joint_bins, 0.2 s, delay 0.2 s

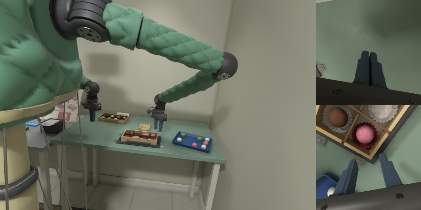R joints 65 66 -102 108 67 -61 88, 609 -416 75, -1 0 -100, 62 78 0, 38. L joints 74 29 -115 122 59 -72 87, 479 5 122, 0 0 -100, 26 97 0, 2. Torso joints 926. Base. Camera -492 -586 541, 95 16 -26, 19 -98 9

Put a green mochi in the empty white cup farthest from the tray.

127 133 130 115 138 132 107 88 128 128 128 128 128 128 128 14 129 128 128 128
